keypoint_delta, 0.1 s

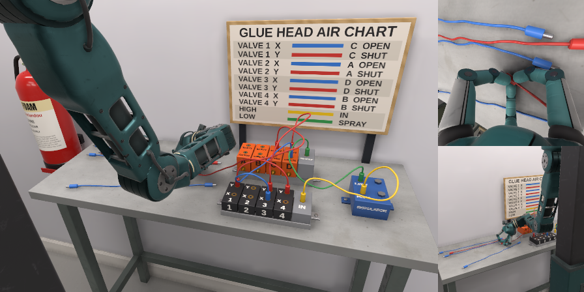R -138 531 800, -34 89 31, 66 46 -59, 8, tips 0 -10 132, 12 7 136, -13 7 136. Base. Camera 534, -3 48 87, 100 5 0

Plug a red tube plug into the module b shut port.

R499503500506504495495497505t500501501i491494493m510494493
